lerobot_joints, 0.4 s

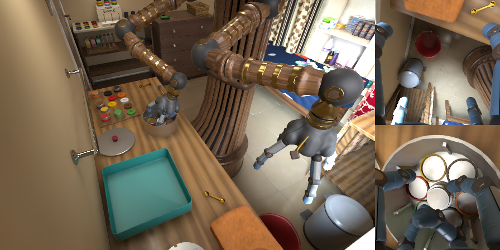R joints 14 72 -114 104 56 -93 -26, 552 -6 47, 22 -32 -92, -53 76 -39, 19, tips 0 -65 179, 37 0 179, 0 -26 113, -36 0 179. L joints -2 77 81 95 -78 -100 44, 556 675 283, 0 0 -100, 70 -71 0, 195, tips 0 110 179, 110 0 179, 0 -110 179, -110 0 179. Torso joints 383. Base. Camera 1065 709 798, -53 -52 -67, -71 71 1
{"right_j1.pos": 14.3, "right_j2.pos": 72.4, "right_j3.pos": -113.7, "right_j4.pos": 104.3, "right_j5.pos": 55.6, "right_j6.pos": -93.2, "right_j7.pos": -26.1, "right_grip.pos": 10, "right_thumb_x.pos": 0.0, "right_thumb_y.pos": -64.5, "right_thumb_z.pos": 179.2, "right_index_x.pos": 36.8, "right_index_y.pos": 0.4, "right_index_z.pos": 178.5, "right_middle_x.pos": 0.0, "right_middle_y.pos": -25.8, "right_middle_z.pos": 113.1, "right_ring_x.pos": -36.4, "right_ring_y.pos": -0.2, "right_ring_z.pos": 178.8, "left_j1.pos": -2.2, "left_j2.pos": 76.9, "left_j3.pos": 80.8, "left_j4.pos": 95.4, "left_j5.pos": -77.6, "left_j6.pos": -100.1, "left_j7.pos": 43.7, "left_grip.pos": 100, "left_thumb_x.pos": 0.0, "left_thumb_y.pos": 109.7, "left_thumb_z.pos": 178.9, "left_index_x.pos": 109.8, "left_index_y.pos": 0.0, "left_index_z.pos": 178.8, "left_middle_x.pos": 0.0, "left_middle_y.pos": -109.8, "left_middle_z.pos": 178.8, "left_ring_x.pos": -109.8, "left_ring_y.pos": 0.0, "left_ring_z.pos": 178.8, "t1.pos": 382.5, "forward.pos": 0.0, "left.pos": 0.0, "turn_left.pos": 0.0}

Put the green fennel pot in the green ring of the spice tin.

{"right_j1.pos": 14.5, "right_j2.pos": 72.9, "right_j3.pos": -113.1, "right_j4.pos": 105.1, "right_j5.pos": 56.2, "right_j6.pos": -93.9, "right_j7.pos": -26.1, "right_grip.pos": 10, "right_thumb_x.pos": 0.0, "right_thumb_y.pos": -64.5, "right_thumb_z.pos": 179.2, "right_index_x.pos": 35.0, "right_index_y.pos": 0.0, "right_index_z.pos": 178.7, "right_middle_x.pos": 0.0, "right_middle_y.pos": -25.7, "right_middle_z.pos": 113.1, "right_ring_x.pos": -35.4, "right_ring_y.pos": -0.2, "right_ring_z.pos": 178.9, "left_j1.pos": -2.2, "left_j2.pos": 76.9, "left_j3.pos": 80.8, "left_j4.pos": 95.5, "left_j5.pos": -77.6, "left_j6.pos": -100.1, "left_j7.pos": 43.7, "left_grip.pos": 100, "left_thumb_x.pos": 0.0, "left_thumb_y.pos": 109.7, "left_thumb_z.pos": 178.9, "left_index_x.pos": 109.8, "left_index_y.pos": 0.0, "left_index_z.pos": 178.8, "left_middle_x.pos": 0.0, "left_middle_y.pos": -109.8, "left_middle_z.pos": 178.8, "left_ring_x.pos": -109.8, "left_ring_y.pos": 0.0, "left_ring_z.pos": 178.8, "t1.pos": 382.6, "forward.pos": 0.0, "left.pos": 0.0, "turn_left.pos": 0.0}
